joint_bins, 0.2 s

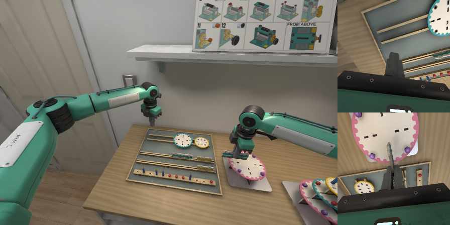R joints 86 48 -88 106 87 -90 -32, 572 -228 132, 0 0 -100, -100 0 0, 3. L joints 92 31 -93 76 92 -88 17, 704 196 149, -1 -1 -100, -46 -89 1, 0. Torso joints 665. Base. Camera 144 13 615, 82 13 -55, 15 -99 0

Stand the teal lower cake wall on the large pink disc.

131 144 124 124 130 131 108 0 130 128 129 128 129 126 128 1 123 128 128 128
